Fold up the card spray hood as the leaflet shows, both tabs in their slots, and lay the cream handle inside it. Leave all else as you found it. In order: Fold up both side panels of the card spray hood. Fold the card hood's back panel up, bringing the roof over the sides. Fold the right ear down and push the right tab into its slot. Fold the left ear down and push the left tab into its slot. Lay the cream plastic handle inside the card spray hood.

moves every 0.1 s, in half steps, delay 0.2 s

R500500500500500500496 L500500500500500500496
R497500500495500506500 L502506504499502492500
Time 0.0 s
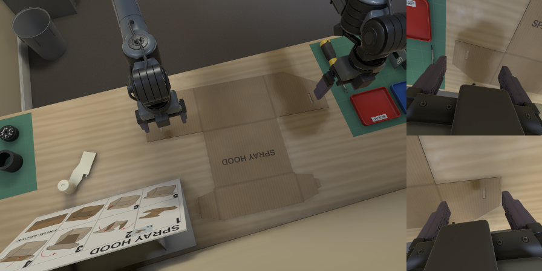C571 R472681320500600500404500474094e443630405 L587665336500600500403500474094e563622423

R492502501489500517489 L504518508498504480489
R487506503483498527500 L503530515496506471500
R485506503478498533483 L506534518493508461494
R485504503476498535500 L506536521494510457500
R483504502474498535493 L505538519494510457493
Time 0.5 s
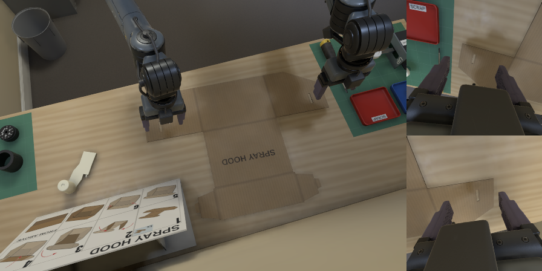C571 R471681320485598490405483474077e436630405 L587669338517598497404516477077e567624428

R483504502474498535500 L503536518493510458500
R483504504475498537495 L502536520493510458495
R485504503477498531500 L505534519492510462500
R485506503480498518500 L506534518492508472500
R486516504485498496500 L506534515487508494500
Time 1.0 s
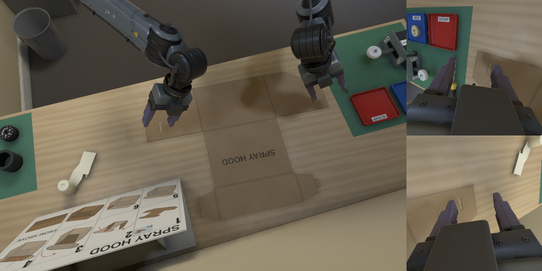C571 R466682321454582467418446481065e420623393 L588679344555583488417553483065e584622436

R487524503492496472496 L507532511481506520496
R489528504495494459500 L511530509478504536500
R487528503494494457500 L511528506478506539500
R490526500493494455500 L512526505478506539500
R490524500493496455496 L512524505475506539496
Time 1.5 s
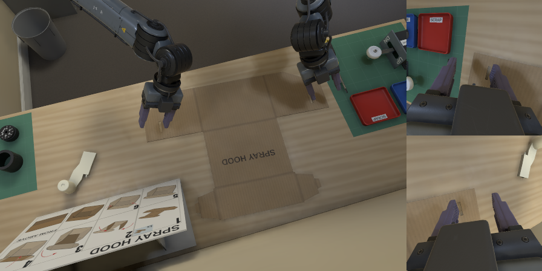C571 R462687321469585457410459484061e411624398 L591688347546584472411541479061e590623446

R487524500493496455500 L511524506475504539500
R486524501493494455500 L512524507477504538500e452522536
R487520503493496461500 L511520506479504532500
R492514501496498471500e514508543 L509514505484502526500
R496508499497498482500 L504508501492502516500
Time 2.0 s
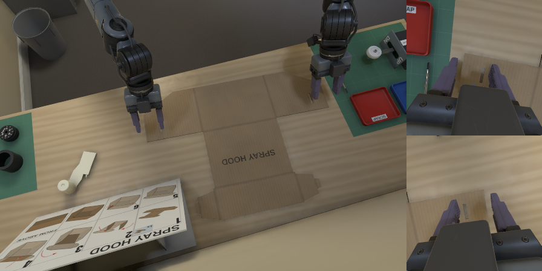C571 R459694321507587451402498482057e411633425 L594694349512587452402502479057e577632462

L501502498495502506500
hold
hold
R500500500
hold
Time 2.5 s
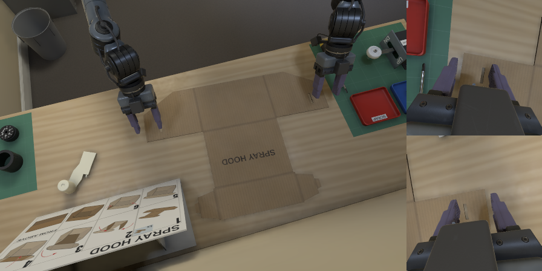C571 R458696322517585450402509481057e414634431 L595696349503584446402491481057e574633464

R500504500 L500504500
R501518498 L498518499
R504532498 L498532499
R503532500 L498530499
R500522500 L500522500
R500514500 L500516500
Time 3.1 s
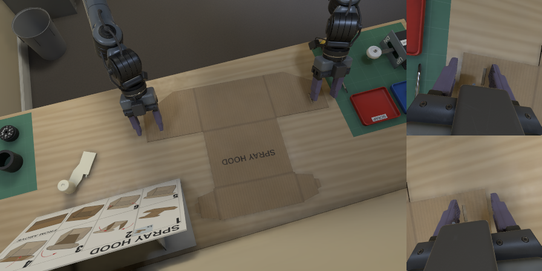C571 R459699321517585450402509481057e414634430 L594700349503584446402491481057e574633463

R502512501 L500512500
R502510501 L500510500
R500508500 L500508500
hold
hold
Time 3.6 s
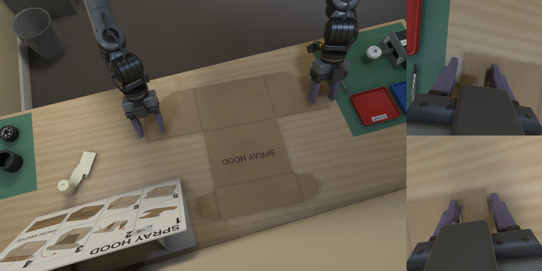C571 R459704321517584449402508481057e414634429 L595704349503584446402492481057e574633462

R506504502 L493504499
R512502502 L486502499
R517502504 L481502498500500503500
R517500504 L487500497
R512498502 L491498498
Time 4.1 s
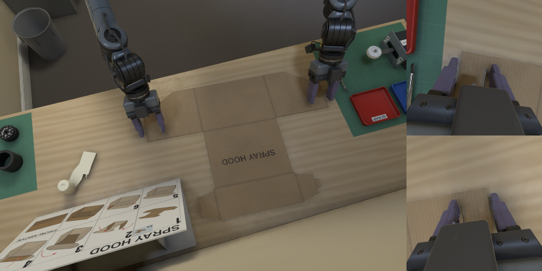C571 R460704322517585449402508481058e415635429 L593704348504584446402492481057e574633462

R510492503 L488494498
R509482502 L488484498
R512474502 L488474498
R514460501 L487460497
R517448504 L484450494
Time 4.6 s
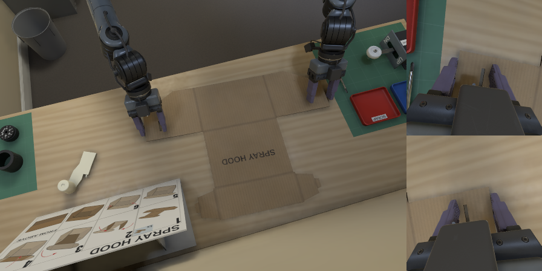C571 R461701322516585449402507481058e415635429 L592701348504585447402492480058e573633462

R523438506 L477440494
R531432507 L469432493
R539430509 L459430493
R546432510 L452434492
R555438512 L446440490
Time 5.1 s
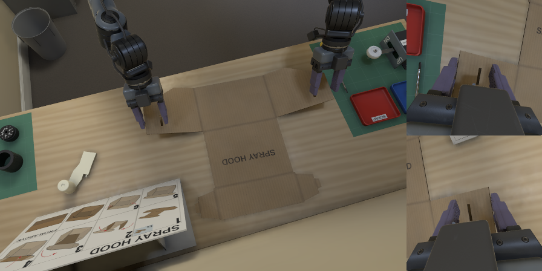C571 R465685323516585449402507481058e415635431 L589685347505585447402492479058e571634464

R559446513 L439446489
R562456512 L436456486
R562468512 L438468488
R564476514498498493500 L435478488496502505500
R564484514493498489489 L435486488492502506489
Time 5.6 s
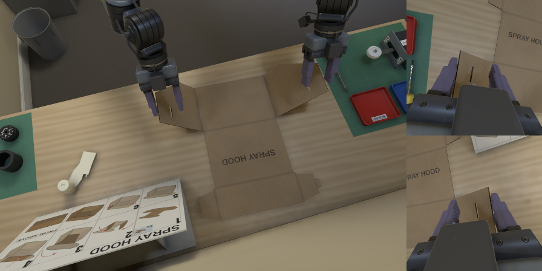C571 R476670325515585449402507482058e418635428 L577670345505584447402493479058e566635462

R561494514493498489500 L438496490489502507500
R558506514494498492479 L441506490491502505479
R557514516494498492500 L444514490492502504500
R551516513492498491477 L445520491492502504461
R541500513493500486500 L459510493491502495500
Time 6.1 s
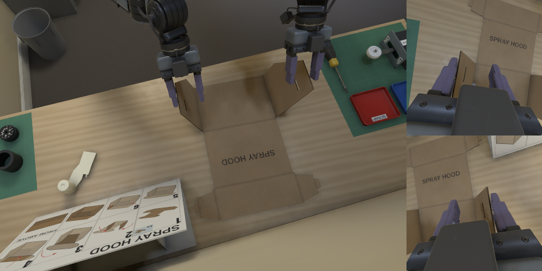C571 R492664328517581444402508481052e414632418 L563662342507580440402493479051e569634463

R539506516494500482500 L484504500494500482500
R525508513496498486500 L498508506497500485500
R506504505
hold
L499504504502500501481
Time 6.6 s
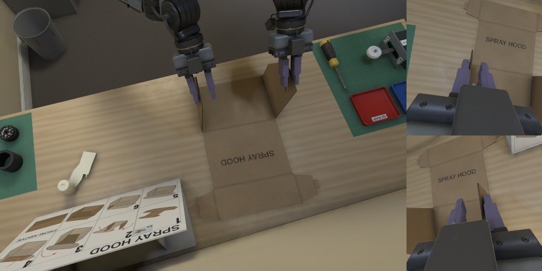C571 R501665331525575439403517481034e413632416 L556664341513576437402501480019e583630460

L500504503
hold
hold
hold
hold
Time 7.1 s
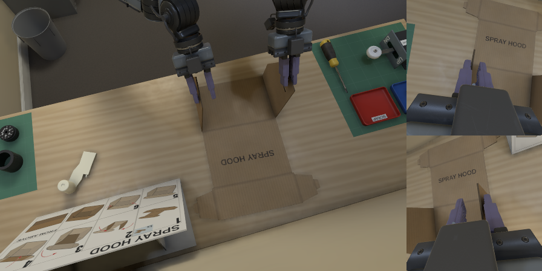C571 R501665331526575439403517480034e413632417 L556664341513577437402500480007e582630460

L500504503500500500500
hold
hold
hold
R523498501503500487500e520508514
R550498502506500477500e542514527
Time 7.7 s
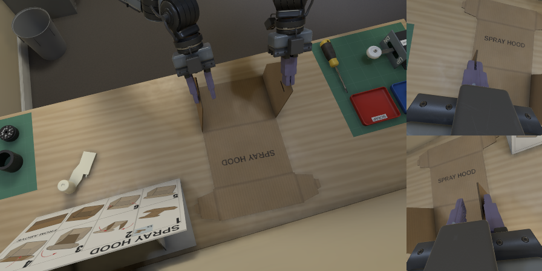C571 R501665331526575439403517480034e413632417 L556664341512577437402500481002e582630460

R570506509507500472500e556516533
R579516514506500471500
R583532516504500473500
R581544518505500475500
R576558518
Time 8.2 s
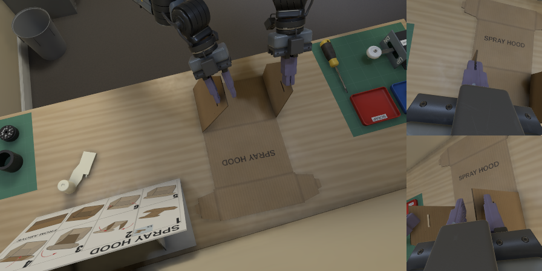C571 R517667332542571443410539482034e424635423 L556664341512577437402500480002e582630460

R567568516
R554574513499500502500
R544574510498500506500
R529566509499500507500
R516552506499500507500
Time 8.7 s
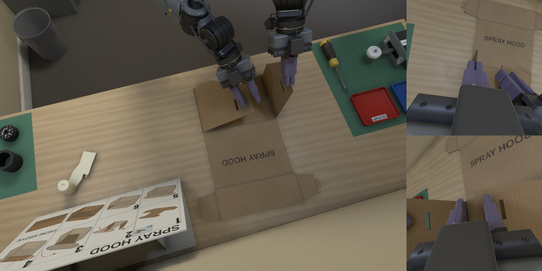C571 R535685336547568444413546482034e438635423 L556664341512577437402500480002e582630460

R507538504
R503524503
R502512501
R500506503
hold
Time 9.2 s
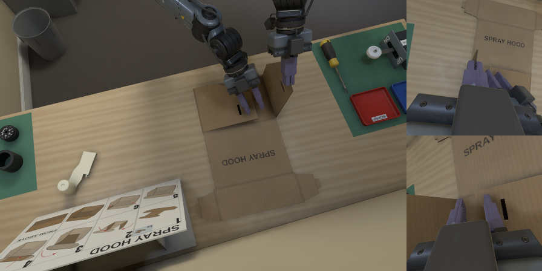C571 R539695337544569443411542482034e445634421 L556664341512577437402500480002e582630460

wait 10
R499498502501500498500
R493476499
R484448497501500496500e469506503
R469428493501500493500
R455420492501500493500
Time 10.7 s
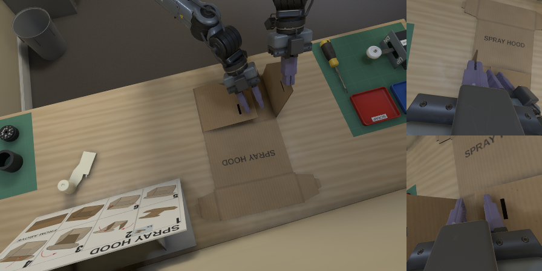C571 R538692337545569443411543482034e444634421 L556664341512577437402500480002e582630460

R444422490500500500500
R436430486500500510500
R427442484496500520500
R423452483494500529500
R422470485493500533500
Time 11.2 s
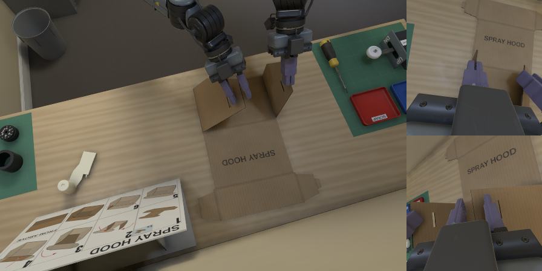C571 R524671334544570443411541482034e432636424 L556664341512577437402500480002e582630460

R425482485492500535489
R428494487493500533500e443474440
R435498488496502527466
R457500493498502519500
R481500498498500509500
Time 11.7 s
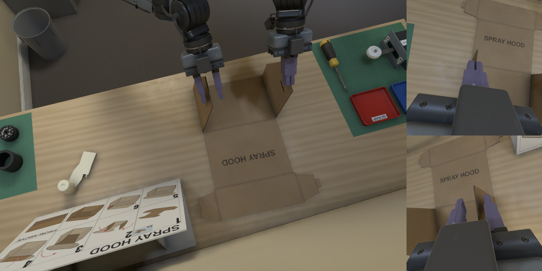C571 R503665330522576439403512480030e417632413 L556664341512577437402500480002e582630460

hold
hold
hold
R501502508 L500504510
R499502517 L496504517
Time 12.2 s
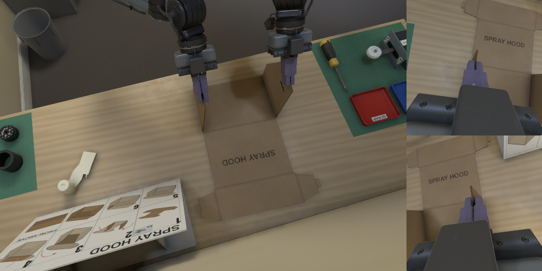C571 R499665330516577438402505481006e412629408 L556664341513577437402500480002e582630460

R496502520 L496504520
R496502517 L496504517
R500502510 L498504512
R501502506
hold
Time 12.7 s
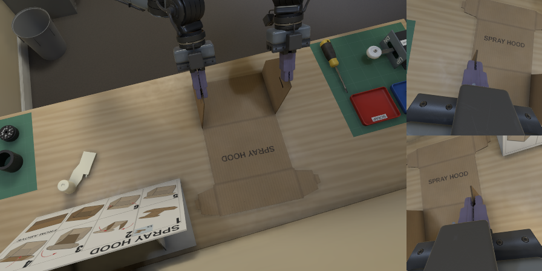C571 R498665333516576438402505481006e410628407 L555664345513577437402500480002e584630462

hold
L500506500500500500532
L498506496499500502500
L484510494497500510500
L467510493494500523500
R500502503500498500500 L452508489491500536500
L449500484491500542500
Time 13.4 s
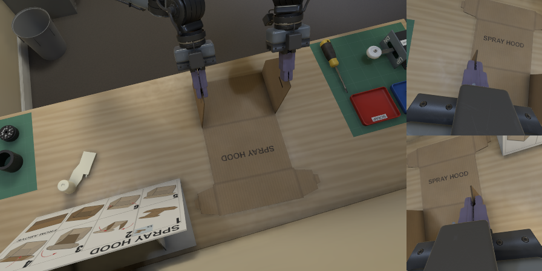C571 R499665333516576437402505481006e410628407 L554664344511577437402497480008e582630463

L437500482493498541500
R500502500 L424512482492500535500
L419530482493500528500
L419544482495500522500
L422558485497500513500
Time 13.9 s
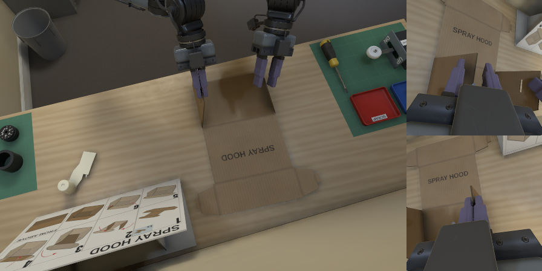C571 R499665333516576437402505481006e410628407 L540666341487572432408466481034e560636466

L432566488
L444572490500500497500
L458574491501500493500
L471564494502500491500
L483552499
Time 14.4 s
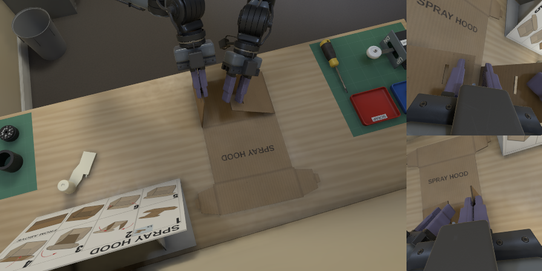C571 R499665333516576438402505480006e410628407 L518683336478568430413454482034e551636462

L490536500
L494526501501500498500
hold
L500504500
hold
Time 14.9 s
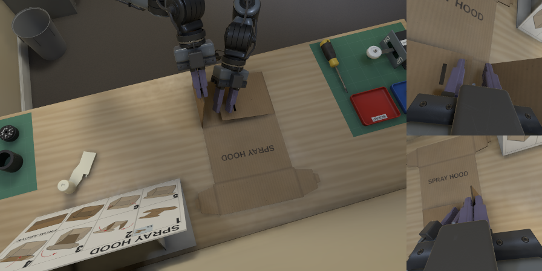C571 R498665333516576438402505480006e410628407 L513695335481569430411457482034e548636458

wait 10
L502498501
L507476504500500503500
L517448504499500504500e517502517
L532428505498500506500e525502523
L542420509499500507500
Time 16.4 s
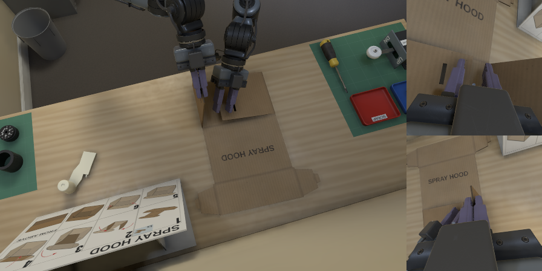C571 R498665333516576438402505480006e410628407 L514693335481569431411457482034e549636459

L555422512500500500500
L565430512500500490500
L574442514504500480500
L575452515507500472500
L577468517508500468500
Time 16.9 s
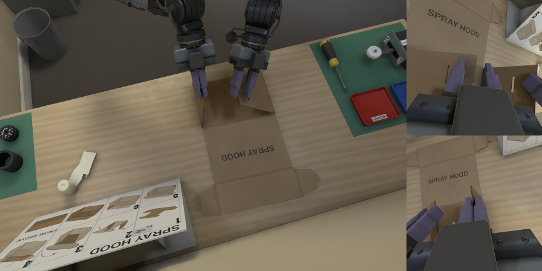C571 R498665333516576438402505480006e410628407 L527673338481569430412457482034e556636465

L574482517508500465500
L574492517508500465500
L570498516507500469500
L544500510502500481500
hold
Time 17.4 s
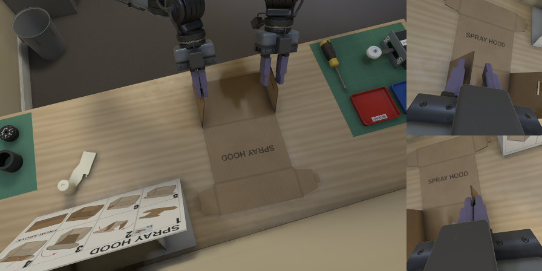C571 R498665333516576438402505480006e410628407 L547665343503576435403487480034e572634464

hold
hold
hold
hold
R500502500501500498528
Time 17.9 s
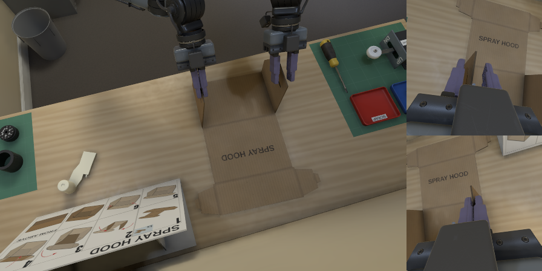C571 R499665333516576438402505480006e410628407 L553665344509576436402495480034e578632464

hold
hold
hold
hold
hold
hold
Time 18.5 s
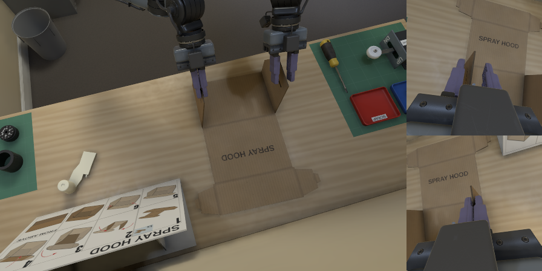C571 R498665333516576438402505481006e410628407 L553665344509576436402495480034e578632464

hold
hold
hold
R500494500 L500498500
R500472500 L500482500
R502448501499498502503 L500464500
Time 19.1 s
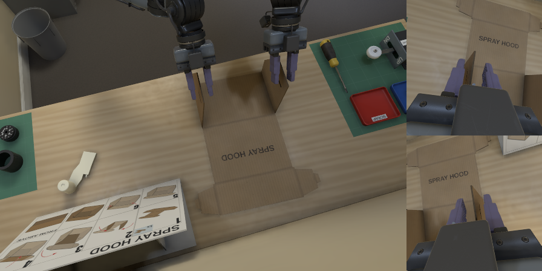C571 R499665333517577438402505480034e410628408 L553665344509576436402495480034e578632464

R509438508497492503500 L500448500
R518444520497484503508 L503442503503500500510
R532464537496472507500 L522456511508494499500
R543488548494462511506 L542478521513486497523
R549500553494458511500 L557494529515482497500
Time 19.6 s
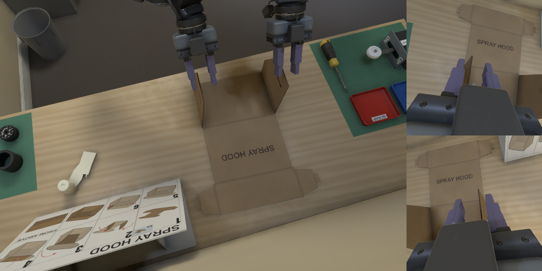C571 R500653335519576438403504474042e409627405 L553655344509577436402495480034e576633463

R548502555494456511506 L564502529518480497519
R545500555494458511500 L563504531521480497500
R545502552494460511500 L563502531519480495507
R537502543495466509500 L551502526515484497500
R526500532496474507500 L536502519511488499500
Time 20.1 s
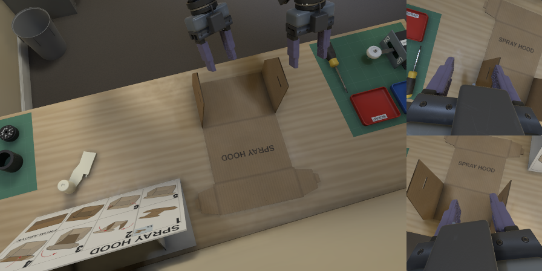C571 R513651350534575444420492440054e410629409 L568652351520585451407502464069e575633463

R512500517 L516502508506494499500
R506500505500496500503
hold
hold
L500500500
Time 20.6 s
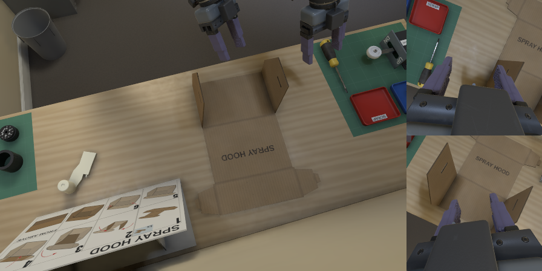C571 R519652357541576449434486426054e413631413 L576653355525588461410506456076e576633462

hold
hold
hold
B503501496
B510504484
B520509468
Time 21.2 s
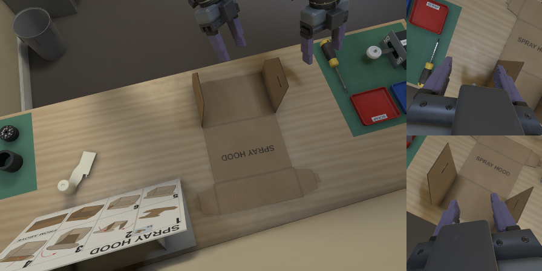C571 R519652357541576449434486426057e413631413 L576653355525588461410506456076e576633462

B530513453
B538515442
B542516435
R498500499 B543516433
B541516437
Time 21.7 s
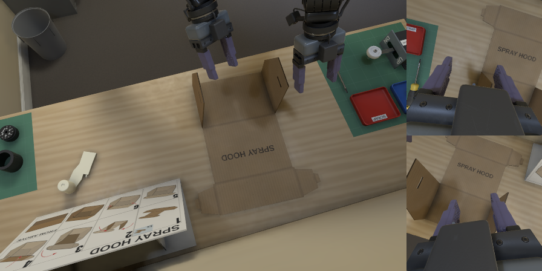C571 R511652340532576443423486438057e415631413 L567653330519588457404506471076e583633439

B536514445
B527511457
B517507472
B507503488
hold
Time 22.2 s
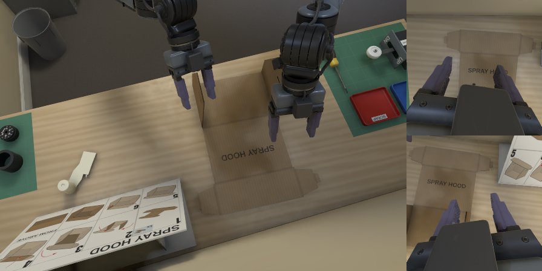C571 R496651321520576438412486455057e418631413 L549653299510588454401506491076e587633401

hold
hold
hold
hold
R523498505501500498500 L502518492508510501500
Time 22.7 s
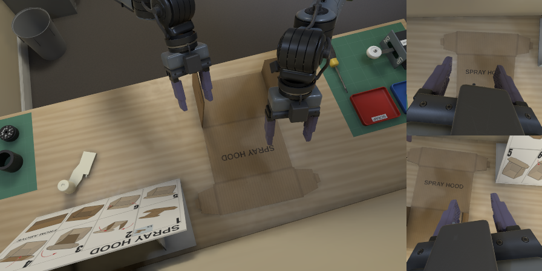C571 R495652321519576438411486456057e418631413 L548653298509588454400506492076e587633398

R551496510502500494500 L505538483515522499500
R572494512501500490500 L505554477520532498500
R585496517501500490500 L509562473523538499500
R589500516501500490500 L504560474521542500500
R589504512501498490500 L498556472516546501503
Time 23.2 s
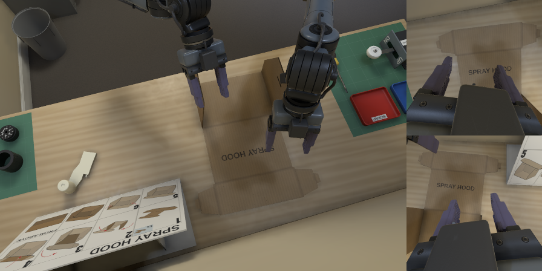C571 R507651323523575439411491456057e420630407 L549662294502593464401507512076e575635398

R586520507501498490500 L496552473512546502500
R576534497499500489500 L494546473508546502500
R557554485498500493500 L494544473506548502500
R540570475497500495500 L492544472505548504500
R525578474497498497500 L491540474505546504500
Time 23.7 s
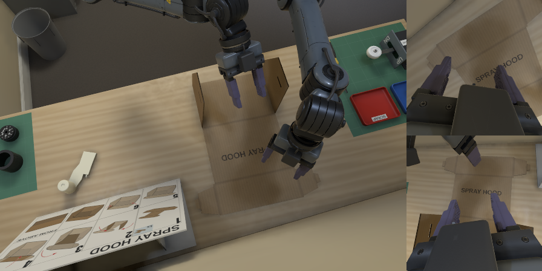C571 R528655324529573439410499455057e432630396 L548675288489597478413502549079e559632389

R517584480497498497500 L489540475505546504504
R511586487 L491540474504546506500
R504588493498500499500e518502504 L491540474504546506500
R501590496e516502503 L491538474504548506500
R501586498e522502505 L491538476504546506500
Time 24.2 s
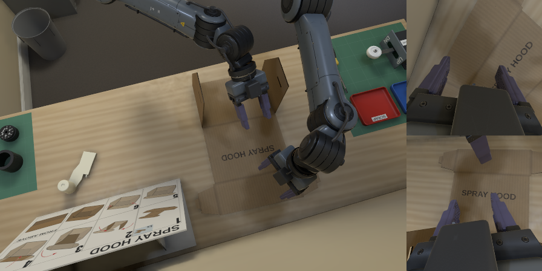C571 R536676319532571437411500455057e440631397 L546687280478597491444495583083e559626373

R500570500e519502506 L496530480503536503500
R499550502e514500502 L498522487501526503503
R497526501 L499512496
R499508502 L500504500500504500500
hold
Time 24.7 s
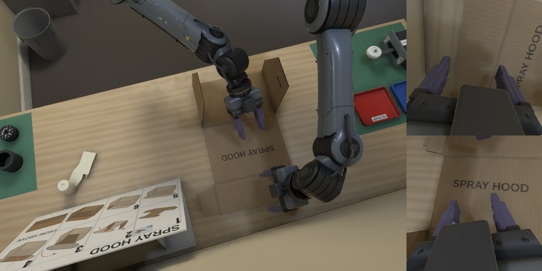C571 R536697318532571437411500455057e445631398 L544696274473596504480490597083e566613355

R500500500
hold
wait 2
R500514500 L497510501
R499526502 L497522503
R499526504 L499524504
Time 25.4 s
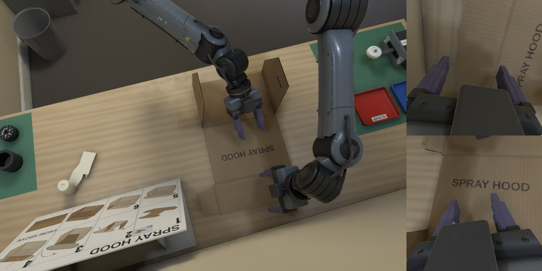C571 R536698318532571437411500455057e445631398 L544697274473596504480491598086e566612354

R499518502 L502522501
R499516502 L501518498
R497518501 L501512498
R494522504 L499510502
R494530506 L500508500
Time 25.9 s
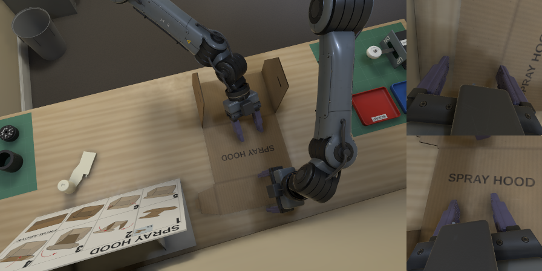C571 R536703318532570436411500455057e448631399 L544702275473596504480491598086e566609351

R493536510 L500508500
R488540513 L499508504
R485540514
hold
hold
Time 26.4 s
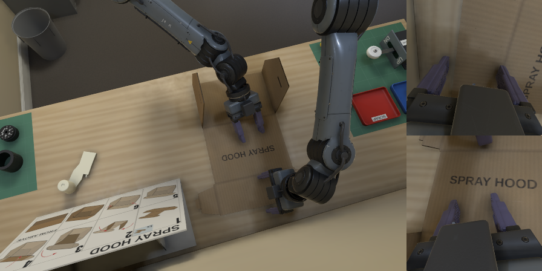C571 R537703318533568435411500455057e448631399 L544704274473596504480491598086e566607350

L498504506
hold
R485544514 L496504511
R485546514 L496504518
L495502523
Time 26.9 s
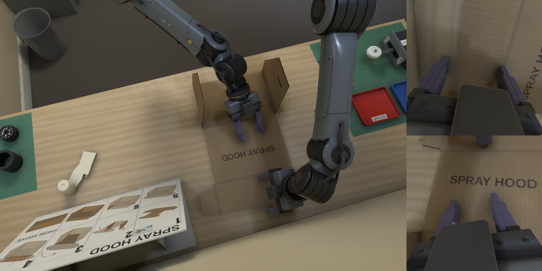C571 R537703318533568434411500455057e448632399 L544704274473596503480491598086e566607350

L495502522
L495502517
L497500516
L496498518
L496498518504500501497
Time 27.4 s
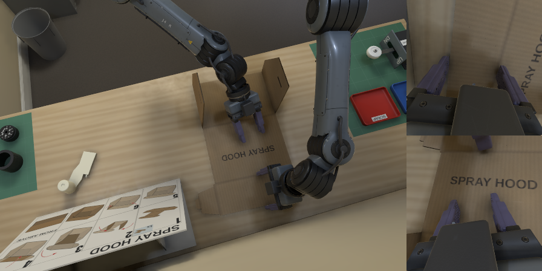C571 R537703318533567434411500455057e448632399 L543704277473596503480492598086e566613355

L496494518
L496492518
L494490519
L493490521
L493490521
